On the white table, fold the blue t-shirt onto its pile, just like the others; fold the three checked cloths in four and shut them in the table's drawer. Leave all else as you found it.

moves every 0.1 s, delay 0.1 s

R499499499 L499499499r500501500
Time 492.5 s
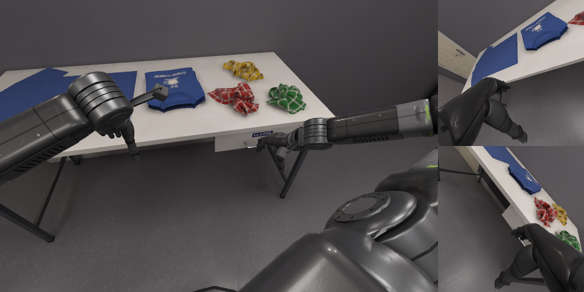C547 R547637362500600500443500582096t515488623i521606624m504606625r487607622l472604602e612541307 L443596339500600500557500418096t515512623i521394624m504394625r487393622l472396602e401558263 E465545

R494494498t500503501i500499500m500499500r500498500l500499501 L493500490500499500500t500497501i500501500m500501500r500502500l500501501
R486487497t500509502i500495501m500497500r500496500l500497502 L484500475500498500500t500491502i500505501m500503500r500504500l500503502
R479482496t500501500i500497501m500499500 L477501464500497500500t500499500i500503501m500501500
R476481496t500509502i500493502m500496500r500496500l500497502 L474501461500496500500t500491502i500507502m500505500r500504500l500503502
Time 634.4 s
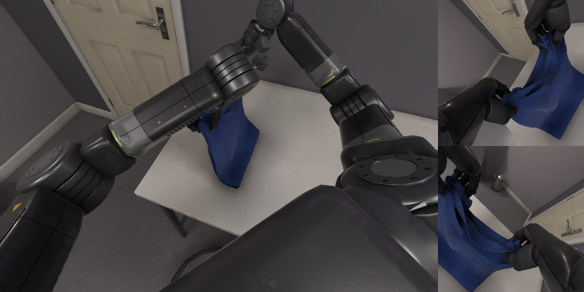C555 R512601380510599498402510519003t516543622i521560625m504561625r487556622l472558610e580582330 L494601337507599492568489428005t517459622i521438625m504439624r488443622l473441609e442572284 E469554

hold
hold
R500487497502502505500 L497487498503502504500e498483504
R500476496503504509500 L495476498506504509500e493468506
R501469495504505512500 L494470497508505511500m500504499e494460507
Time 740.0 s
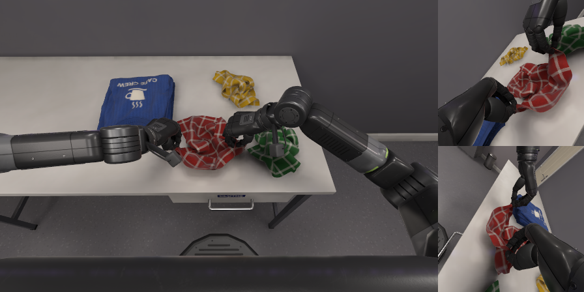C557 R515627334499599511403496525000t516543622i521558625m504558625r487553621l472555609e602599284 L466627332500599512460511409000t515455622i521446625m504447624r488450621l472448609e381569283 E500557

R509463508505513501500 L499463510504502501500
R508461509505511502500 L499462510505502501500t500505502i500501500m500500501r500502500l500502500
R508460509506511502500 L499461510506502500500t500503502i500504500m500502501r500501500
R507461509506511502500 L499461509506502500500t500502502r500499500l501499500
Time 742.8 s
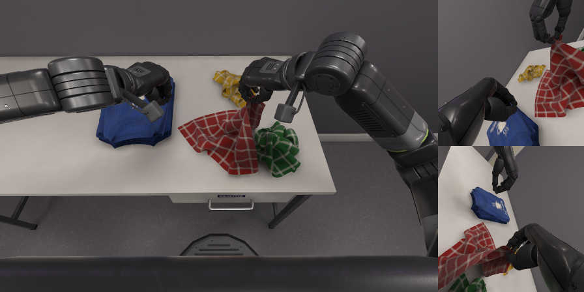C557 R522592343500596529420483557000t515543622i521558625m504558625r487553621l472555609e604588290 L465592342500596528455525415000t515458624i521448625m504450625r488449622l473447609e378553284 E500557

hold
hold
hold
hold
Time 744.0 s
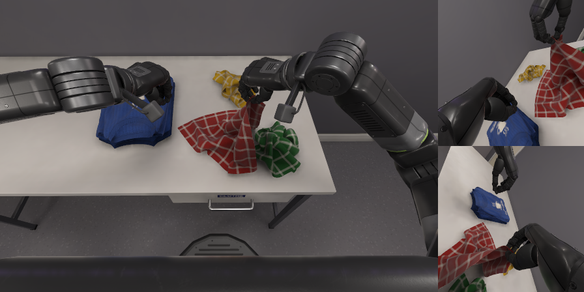C557 R522592343500596529420483557000t515543622i521558625m504558625r487553621l472555609e604588290 L465592342500596528455525415000t515458624i521447625m504450625r488449622l473447609e378553284 E500557

hold
hold
hold
hold
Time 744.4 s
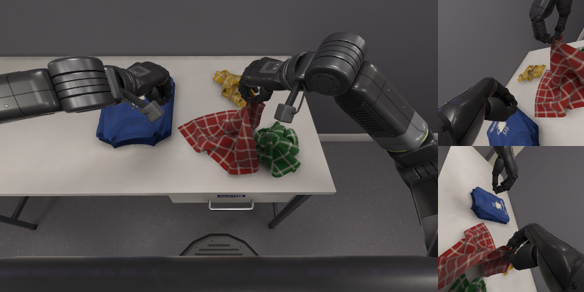C557 R522592343500596529420483557000t515543622i521558625m504558625r487553621l472555609e604588290 L465592342500596528455525415000t515458624i521447625m504450625r488449622l473447609e378553284 E500557

hold
hold
hold
hold
hold
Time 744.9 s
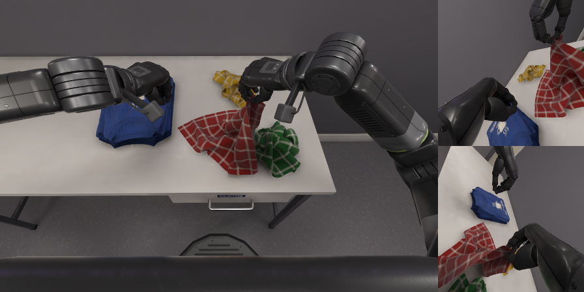C557 R522592343500596529420483557000t515543622i521558625m504558625r487553621l472555609e604588290 L465592342500596528455525415000t515458624i521447625m504450625r488449622l473447609e378553284 E500557

hold
hold
hold
hold
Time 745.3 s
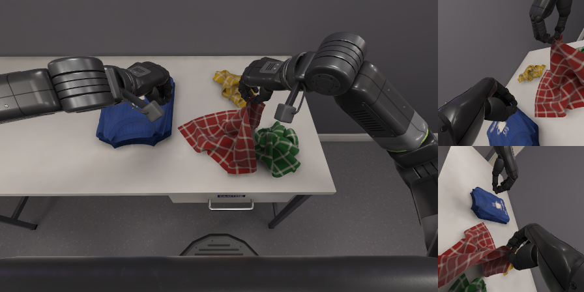C557 R522592343500596529420483557000t515543622i521558625m504558625r487553621l472555609e604588290 L465592342500596528455525415000t515458624i521447625m504450625r488449622l473447609e378553284 E500557

hold
hold
hold
R498486502503501501500 L495501498499500499500
R495473504505503501500 L489502498498499498500t500499499i500502499m501500500r500499500l500499500
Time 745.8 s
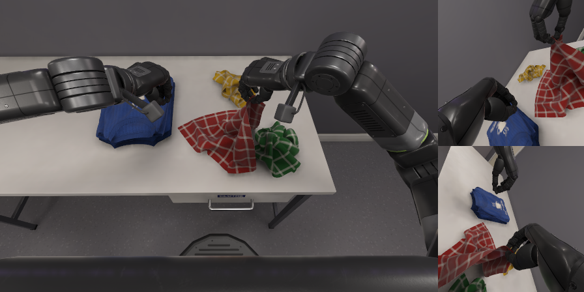C557 R522592343500596529420483557000t515543622i521558625m504558625r487553621l472555609e604588290 L465592342500596528455525415000t515458624i521447625m504450625r488449622l473447609e378553284 E500557

R493465505507504501500 L485503498498499498500t500504500i500497500m500495501r500495500l500495500
R492465505507504501500 L485503498498499497500m500496500l500496500
R493466505507503502500 L485504498498499497500t500508500i500493500m500492500r500492500l500494500
R494466505507503502500 L486503499498499497500t500503500i500497500m500497500r500497500l500497500
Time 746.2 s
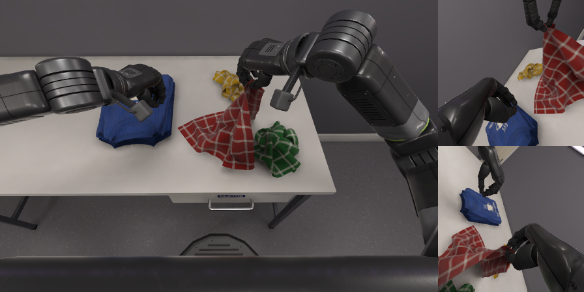C557 R519580346500593536423477559000t515543622i521558625m504558625r487553621l472555609e601584296 L460593342502597526456524413000t515460624i521445625m504446625r488446621l473444609e375553279 E500557

R495466505507503502500 L486503499497500498500t500506500i500495500m500494500r500494500l500494500
R495466505507503501500 L486503498497500498500t500503500r500497500
R494467505507503501500 L486503498498499498500t500505500i500495500m500495500r500495500l500495500
R494466505507504501500 L486503497498499497500i500497500
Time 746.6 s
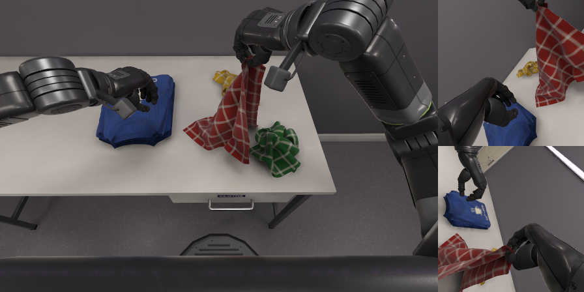C557 R517567349499589545426469559000t515543622i521558625m504558625r487553621l472555609e596578302 L454595342506597522457522412012t514466624i521440625m504440625r488439621l473437609e371553272 E500557

R494466505507503502500 L485504497497498498500t501504500i500496500m500496500r500496500l500496500
R495466505508503502500 L483506496497498499500
R496466504508502502500 L482508495497497500500t500504500i500496500m500496500r500496500l500496500
R497466504508502501500 L480509493497496501500
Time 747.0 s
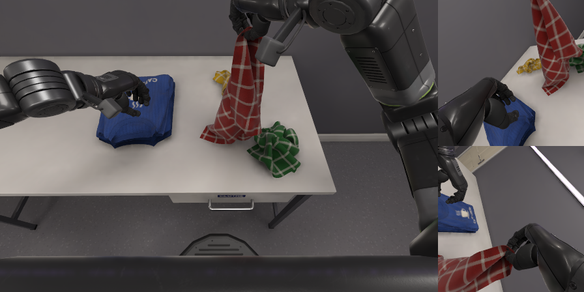C557 R514553352499584554429462559000t515543622i521558625m504558625r487553621l472555609e592571307 L448597341508598519460520411020t515471624i521435625m504435625r488435621l473433609e369553266 E500557

R497466504508502501500 L479509492497495501500t500504500i500496500m500496500r500496500l500496500
R496466504507502502500 L479510492497495501500
R497466504507502502500 L479510492497496501500t500504500i500497500m500497500r500497500l500496500
R497466504508501502500 L479510493497496502500i500497500m500497500r500497500
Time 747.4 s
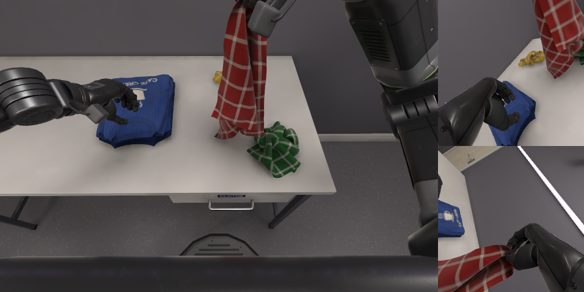C557 R512539354500578562432455557000t515543622i521558625m504558625r487553621l472555609e588564311 L439602338506599515466516407029t515475624i521431625m504431625r488430621l472429609e366553259 E500557

R497466505508502502500 L479510493497496502500t500504500i500497500m500496500r500496500l500496500
R497466505508502502500 L479510492497495501500i500497500
R497466505507502501500 L479510492497495501500t500504500i500497500m500497500r500497500l500497500
R497468504507501501500 L480509493498496501500r500498500l500498500
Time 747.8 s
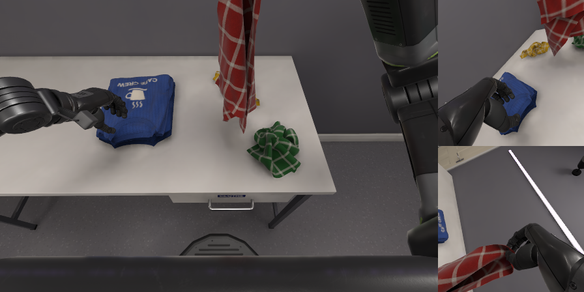C557 R510526357499572570434447554000t515543622i521558625m504558625r487553621l472555609e584557313 L430606335504599511471511405037t515479624i521427625m504427625r487426622l472424609e365553253 E500557

R498479501505501501500 L488505495499498501500
R501491500 Li500499500
hold
hold
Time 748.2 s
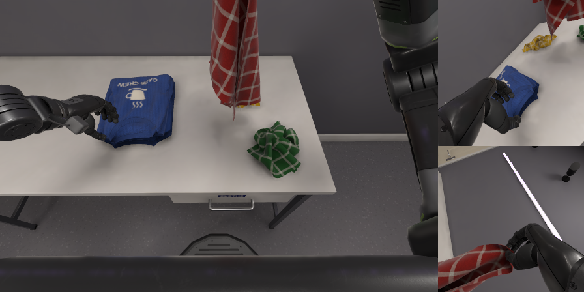C557 R509517359500567574435443551000t515543622i521558625m504558625r487553621l472555609e582552314 L425609334502600509475509404041t515481624i521425625m504425625r487424622l472423609e364552249 E500557

hold
hold
hold
R501499498
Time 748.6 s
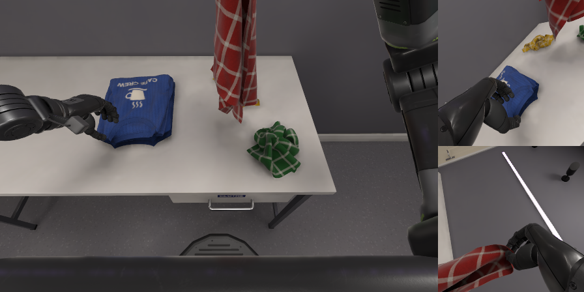C557 R509517359500567575436443551000t515543622i521558625m504558625r487553621l472555609e582552314 L425609334502600509474509404042t515481624i521425625m504425625r487424622l472423609e364552248 E500557

L502499499
R502499498
hold
hold
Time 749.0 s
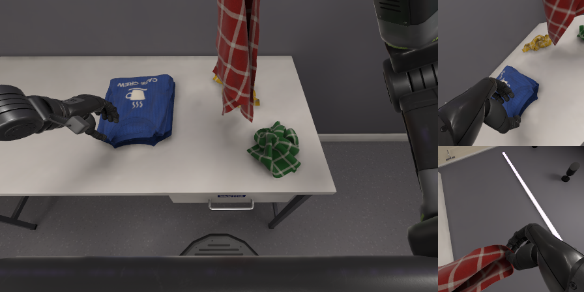C557 R509517359500567575435443551000t515543622i521558625m504558625r487553621l472555609e582552314 L425609334502600509475509404042t515481624i521425625m504425625r487424622l472423609e364552249 E500557

hold
hold
hold
hold
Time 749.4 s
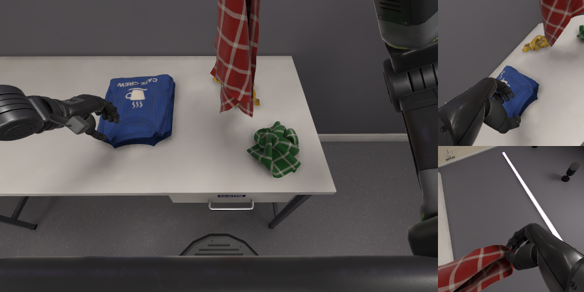C557 R509517359500567575436443551000t515543622i521558625m504558625r487553621l472555609e582552314 L425609334502600509474509404042t515481624i521425625m504425625r487424622l472423609e364552249 E500557

hold
hold
hold
hold
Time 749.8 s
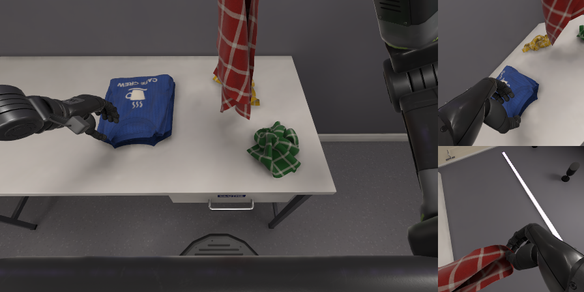C557 R509517359500567575436443551000t515543622i521558625m504558625r487553621l472555609e582552314 L425609334502600509474509404042t515481624i521425625m504425625r487424622l472423609e364552249 E500557

hold
hold
hold
hold
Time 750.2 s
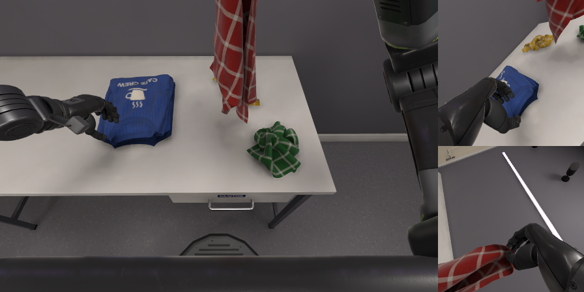C557 R509517359500567575436443551000t515543622i521558625m504558625r487553621l472555609e582552314 L425609334502600509475509404042t515481624i521425625m504425625r487424622l472423609e364552249 E500557

hold
hold
hold
hold
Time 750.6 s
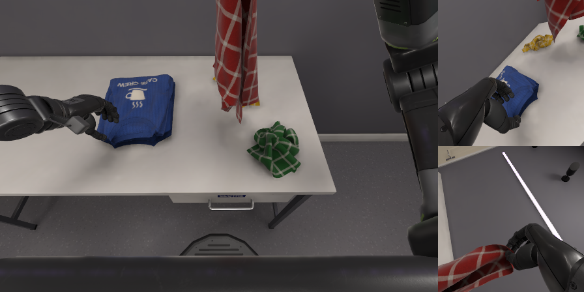C557 R509517359500567575436443551000t515543622i521558625m504558625r487553621l472555609e582552314 L425609334502600509475509404042t515481624i521425625m504425625r487424622l472423609e364552249 E500557

hold
hold
hold
hold
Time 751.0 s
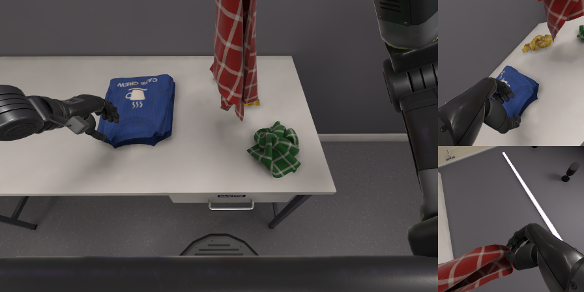C557 R509517359500567575436443551000t515543622i521558625m504558625r487553621l472555609e582552314 L425609334502600509475509404042t515481624i521425625m504425625r487424622l472423609e364552249 E500557

hold
hold
hold
hold
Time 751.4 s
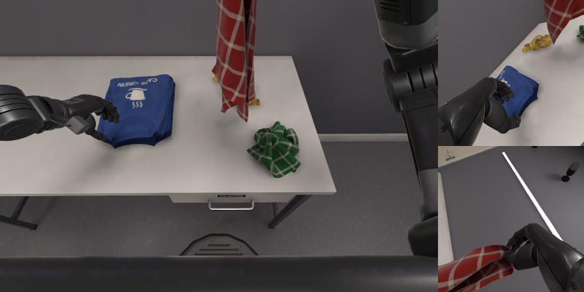C557 R509517359500567575436443551000t515543622i521558625m504558625r487553621l472555609e582552314 L425609334502600509475509404042t515481624i521425625m504425625r487424622l472423609e364552249 E500557

hold
hold
hold
hold
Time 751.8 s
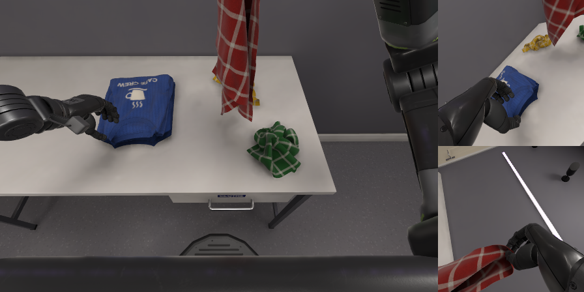C557 R509517359500567575436443551000t515543622i521558625m504558625r487553621l472555609e582552314 L425609334502600509475509404042t515481624i521425625m504425625r487424622l472423609e364552249 E500557

hold
hold
hold
hold
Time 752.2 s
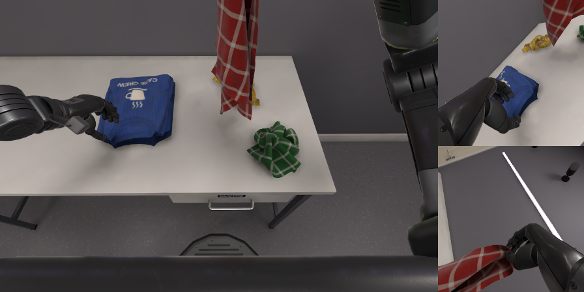C557 R509517359500567575436443551000t515543622i521558625m504558625r487553621l472555609e582552314 L425609334502600509475509404042t515481624i521425625m504425625r487424622l472423609e364552249 E500557

hold
hold
hold
hold
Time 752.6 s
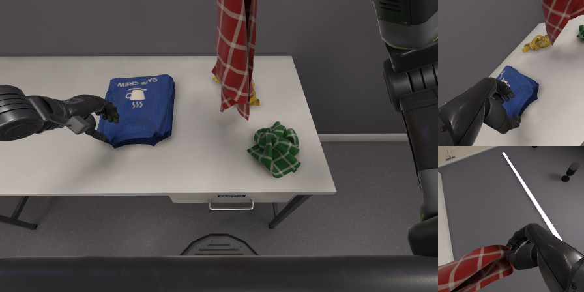C557 R509517359500567575436443551000t515543622i521558625m504558625r487553621l472555609e582552314 L425609334502600509475509404042t515481624i521425625m504425625r487424622l472423609e364552249 E500557

hold
hold
hold
hold
